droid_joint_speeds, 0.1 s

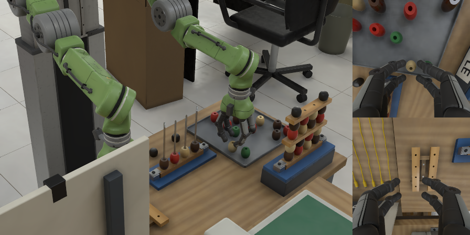R joints 9 1 65 23 145 109 46, 554 -271 127, 0 0 -100, -1 100 0, 46, tips 18 -31 146, 18 31 147, -18 31 147, -18 -31 147. L joints -3 2 34 54 36 -110 -131, 523 172 54, 0 0 -100, 98 18 0, 22, tips 18 19 147, 18 -19 147, -18 -19 147, -18 19 146. Torso joints 835. Base. Camera 1361 -853 1019, -60 57 -57, 67 74 3

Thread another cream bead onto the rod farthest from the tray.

[0.00, 0.01, -0.01, -0.01, 0.00, 0.00, 0.00, 0.64, 0.000, 0.000, 0.000, 0.000, 0.000, 0.000, 0.000, 0.000, 0.000, 0.000, 0.000, 0.000, 0.00, 0.01, 0.00, -0.01, 0.00, 0.00, 0.00, 0.83, 0.000, 0.000, 0.000, 0.000, 0.000, 0.000, 0.000, 0.000, 0.000, 0.000, 0.000, 0.000, 0.000, 0.000, 0.000, 0.00]
